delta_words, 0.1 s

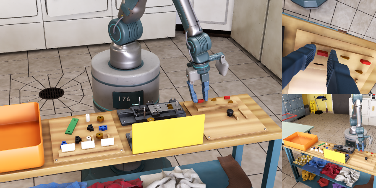R 265 884 1568, 15 99 4, 96 -16 24, 30. Base. Camera 1725, 0 48 87, 100 0 0

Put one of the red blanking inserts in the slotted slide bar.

R left 1 down 9 tipaway 0 B500500500
